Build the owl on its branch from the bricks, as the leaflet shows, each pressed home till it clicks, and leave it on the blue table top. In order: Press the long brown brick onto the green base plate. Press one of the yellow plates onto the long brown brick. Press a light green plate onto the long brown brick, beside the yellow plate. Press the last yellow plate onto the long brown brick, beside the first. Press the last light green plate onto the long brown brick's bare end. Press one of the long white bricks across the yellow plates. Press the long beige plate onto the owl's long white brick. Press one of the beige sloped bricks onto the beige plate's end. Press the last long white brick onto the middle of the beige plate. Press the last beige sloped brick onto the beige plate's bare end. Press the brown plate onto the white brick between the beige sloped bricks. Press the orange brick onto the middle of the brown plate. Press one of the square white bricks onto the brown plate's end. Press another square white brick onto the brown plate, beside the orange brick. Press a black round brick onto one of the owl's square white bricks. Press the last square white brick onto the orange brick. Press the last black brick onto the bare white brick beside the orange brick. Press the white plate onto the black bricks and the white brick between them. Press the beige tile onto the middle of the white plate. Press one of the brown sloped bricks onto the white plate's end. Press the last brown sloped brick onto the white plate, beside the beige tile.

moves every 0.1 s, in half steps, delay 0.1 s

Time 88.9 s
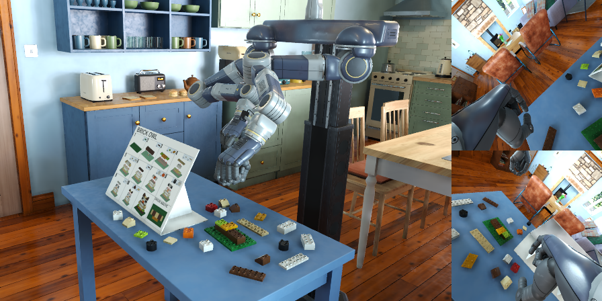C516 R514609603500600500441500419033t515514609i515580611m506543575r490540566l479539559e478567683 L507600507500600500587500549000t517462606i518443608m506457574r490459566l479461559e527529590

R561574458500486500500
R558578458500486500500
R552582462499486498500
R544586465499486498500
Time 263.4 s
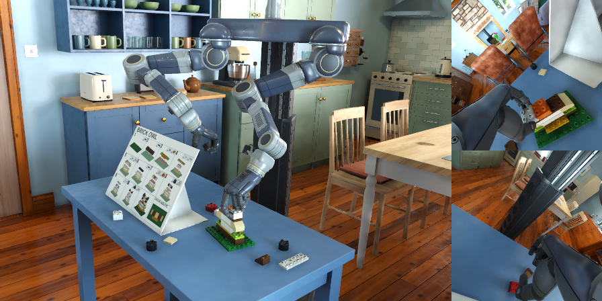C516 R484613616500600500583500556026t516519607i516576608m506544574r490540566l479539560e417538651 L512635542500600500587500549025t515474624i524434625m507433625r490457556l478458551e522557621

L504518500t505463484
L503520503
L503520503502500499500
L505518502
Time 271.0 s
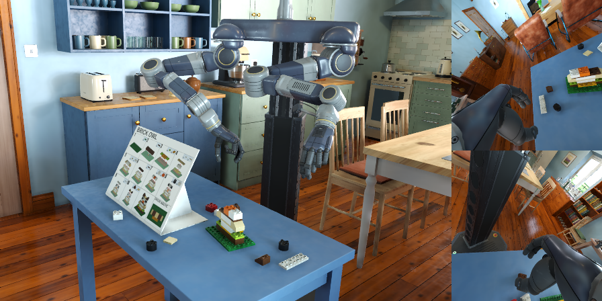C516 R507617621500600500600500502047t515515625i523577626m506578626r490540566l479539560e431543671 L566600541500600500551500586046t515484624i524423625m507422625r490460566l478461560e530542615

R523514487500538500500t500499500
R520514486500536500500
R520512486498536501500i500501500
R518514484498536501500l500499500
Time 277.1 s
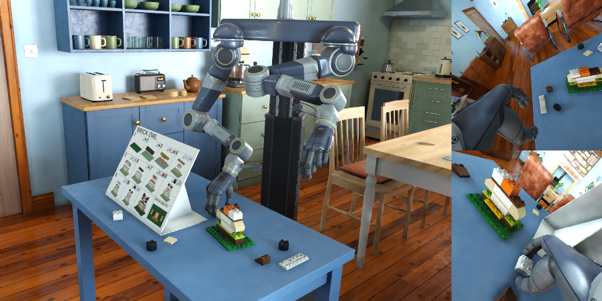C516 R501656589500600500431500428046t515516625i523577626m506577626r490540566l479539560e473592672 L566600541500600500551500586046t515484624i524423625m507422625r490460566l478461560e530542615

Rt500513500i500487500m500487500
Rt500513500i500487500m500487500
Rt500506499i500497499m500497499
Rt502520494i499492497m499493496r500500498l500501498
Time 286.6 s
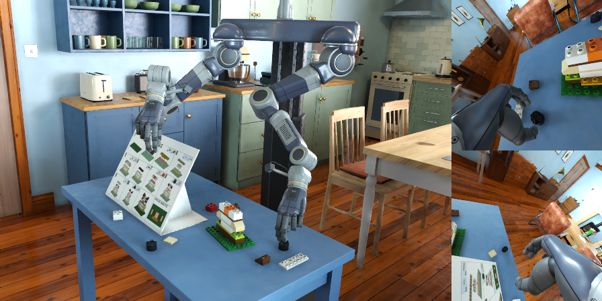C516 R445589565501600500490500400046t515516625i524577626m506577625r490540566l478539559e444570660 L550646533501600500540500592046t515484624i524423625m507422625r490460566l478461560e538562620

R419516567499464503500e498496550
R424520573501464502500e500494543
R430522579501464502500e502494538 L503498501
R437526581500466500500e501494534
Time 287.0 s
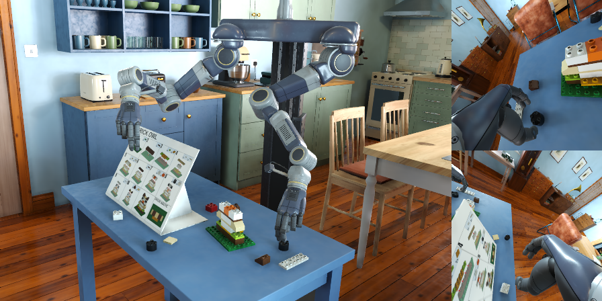C516 R426593580501600500517500401046t515516625i524577626m506577625r490540566l478539559e444569672 L549646532501600500540500592046t515484624i524423625m507422625r490460566l478461560e538562620

R450524576500470500500
R463520564501474502500
R477516546501480502500
R488512530501488502500
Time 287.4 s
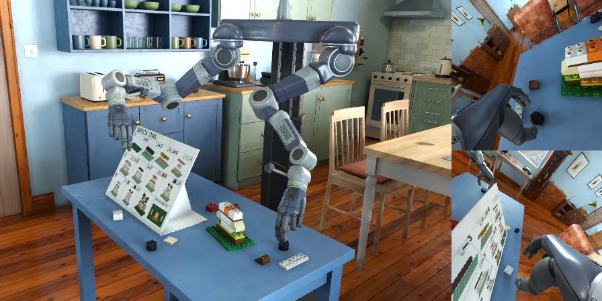C516 R416599596500600500538500407046t515516625i524577626m506577625r490540566l478539559e444568679 L549646533501600500540500592046t515484624i524423625m507422625r490460566l478461560e538563620

hold
R502500506
hold
hold
L503514503501498502500
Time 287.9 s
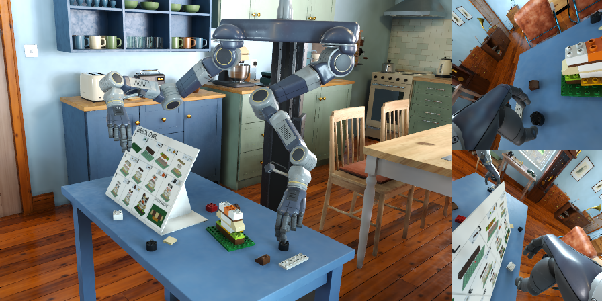C516 R414600598500600500541500409046t515516625i524577626m506577625r490540566l478539559e445568680 L549646532501600500540500592046t515484624i524423625m507422625r490460566l478461560e538563620

L504530505
L504536505
L503532503
L503524501
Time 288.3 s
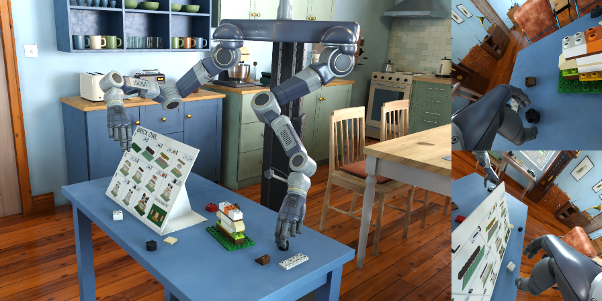C516 R414600598500600500541500409046t515516625i524577626m506577625r490540566l478539559e445568680 L550653533500600500539500592046t515484624i524423625m507422625r490460566l478461560e540566620

L503514501
L501506502
L503504501
L503502501
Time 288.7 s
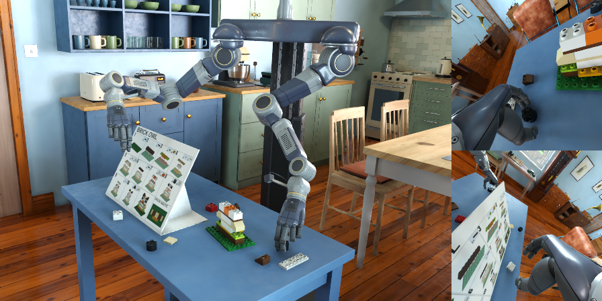C516 R414600598500600500541500409046t515516625i524577626m506577625r490540566l478539559e445568680 L549656533500600500539500592046t515484624i524423625m507422625r490460566l478461560e541568620

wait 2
Lt500492500i500508500m500508500
Lt500488500i500512500m500512500
Lt500489500i500512500m500512500
Lt500490500i500508500
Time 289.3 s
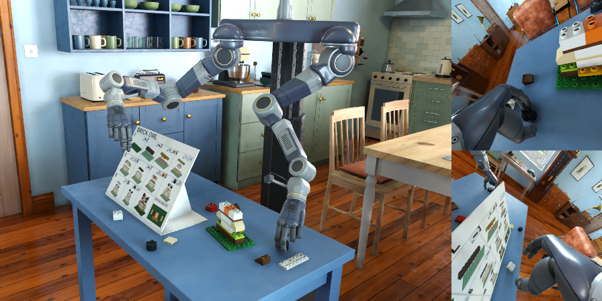C516 R414600598500600500541500409046t515516625i524577626m506577625r490540566l478539559e445568680 L550656533500600500539500592032t515477624i524430625m507430625r490460566l478461560e541568620

Lt500499499i500501499m500501499
Lt501492498i499503499m500503498r500500498l501499498
Lt501486496i499506498m499506497r500500497
Lt501485496i499507498m499507497r500500497l501500497
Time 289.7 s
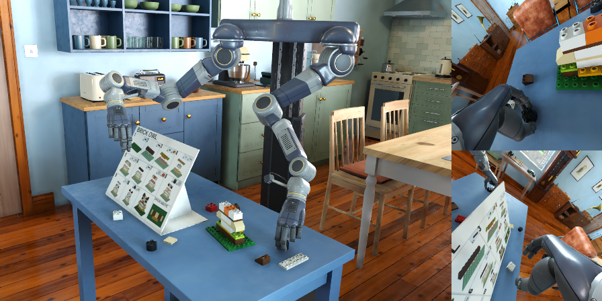C516 R414600598500600500541500409046t515516625i524577626m506577625r490540566l478539559e445568680 L549656533500600500539500592027t515475624i524433625m507433625r490460565l479461559e541568620

L503488501t501484496i499509498m500508498r500500497l500500497
L503468501501504502500m500508498r500500497
R503498501 L497444503501512502500r500500497l500500498e486478503
L492424507500520500500r500500497l501499498e481472507
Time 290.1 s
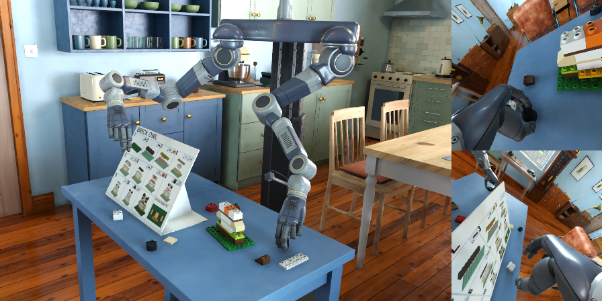C516 R414600598500600500541500409046t515516625i524577626m506577625r490540566l478539559e445568680 L550653533499600500540500592025t515474624i524434625m506434625r490460561l479460556e541567620

L481414512500524500500e479470513
L469414519500526500500r500499498l500499498e479468517
L452422525500528500500e480466525
L438436533500528500500e482466531
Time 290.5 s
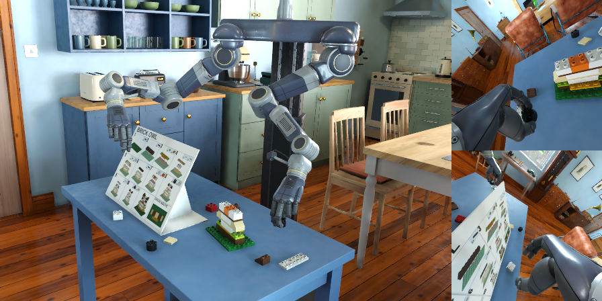C516 R414600598500600500541500409046t515516625i524577626m506577625r490540566l478539559e445568680 L545635536499600500555500583025t515474624i524434626m506434625r490459558l479459553e536561623

L426452540500528500500r499499498l500499498e486470536
L418468543500528500500e489476539
L416482544500528500500e495484536
L414494545501528502500r500498499e498490533
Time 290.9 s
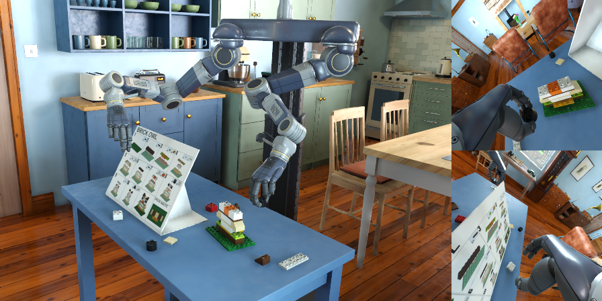C516 R414600598500600500541500409046t515516625i524577626m506577625r490540566l478539559e445568680 L529624544500600500572500570025t515474624i524434626m506434625r490458556l478458551e533554632

L420502542501526502500e501496525
L431508538501522502500e501498519
L447512529500518500500
L463512521500512500500
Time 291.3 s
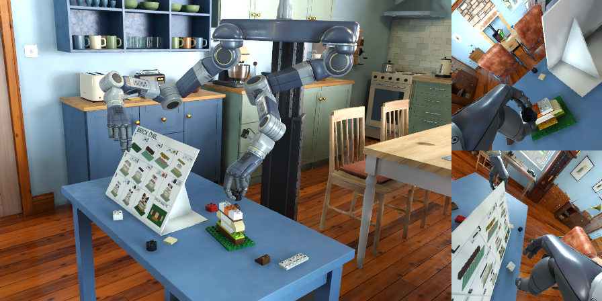C516 R414600598500600500541500409046t515516625i524577626m506577625r490540566l478539559e445568680 L511624553500600500584500554025t515474624i524434626m506434625r490457555l478458551e533553638

L477508513501508502500
L490506508
L497504503
hold
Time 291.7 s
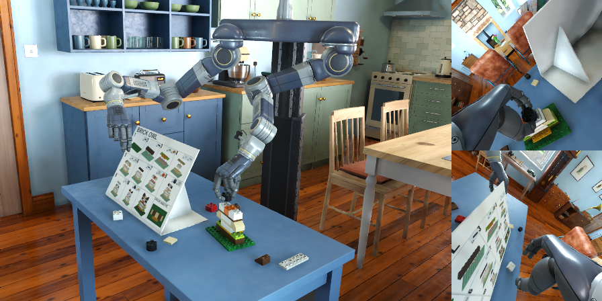C516 R414600598500600500541500409046t515516625i524577626m506577625r490540566l478539559e445568680 L505627556499600501587500549025t515474624i524434626m506434625r490457555l478458551e534554639

L503498501
hold
L503498501500502500500
hold
hold
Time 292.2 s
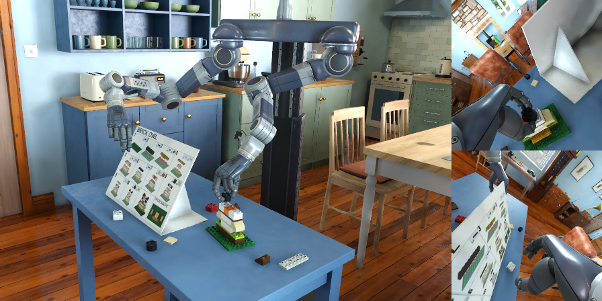C516 R414600598500600500541500409046t515516625i524577626m506577625r490540566l478539559e445568680 L504627556499600501588500548025t515474624i524434626m506434625r490457555l478458551e534554639

hold
L503506501499502498500
L500512500501504497500
L500510500
L502506499
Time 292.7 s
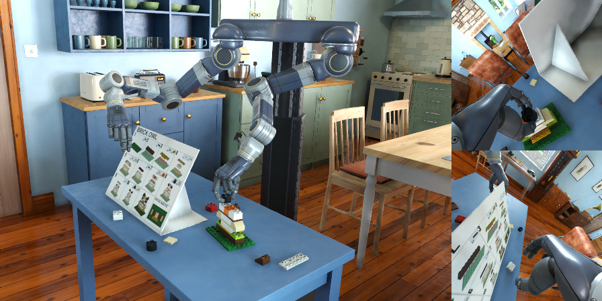C516 R414600598500600500541500409046t515516625i524577626m506577625r490540566l478539559e445568680 L504628556501600501588499547025t515474624i524434626m506434625r490457555l478458551e534555638

L503504501
L503504501
hold
L503502501
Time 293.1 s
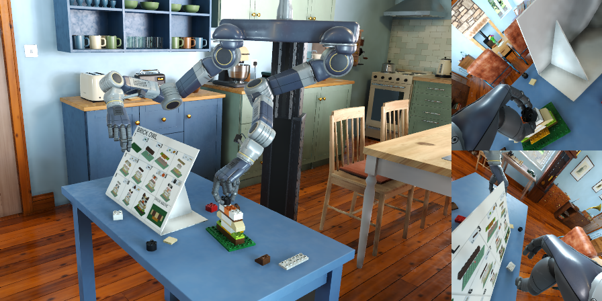C516 R414600598500600500541500409046t515516625i524577626m506577625r490540566l478539559e445568680 L504630556501600501589499546025t515474624i524434626m506434625r490457555l478458551e534556637

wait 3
Lt503475491i498513495m500512495r500501501l500500501
Lt505463484i497519493m499518492
L503506501t505462484i497519493
L501510502i497520493m499518492r500499500
L503514501t505462483m500518492
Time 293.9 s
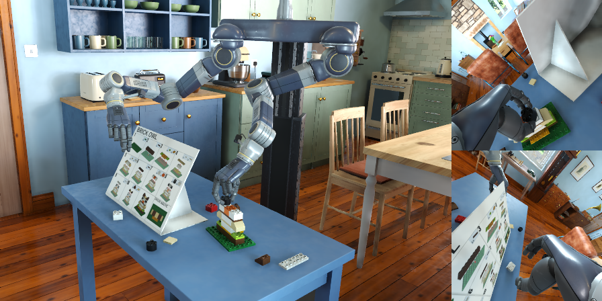C516 R414600598500600500541500409046t515516625i524577626m506577625r490540566l478539559e445568680 L504630556501600501589499546023t515473624i524435625m505435625r490458556l478458551e534556637

L503518501l500500499e502504493
L503520501e502504493
L503520501e502506495
hold
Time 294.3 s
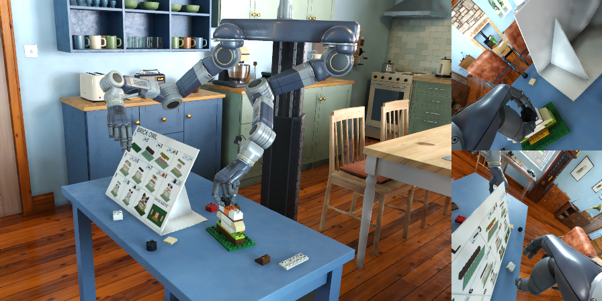C516 R415600598500600500541500409046t515516625i524577626m506577625r490540566l478539559e445568680 L504631556500600501589500546023t515473624i524435625m506435625r490457556l478458551e535556637

L503518501
L503510501
L503502503
L503500503
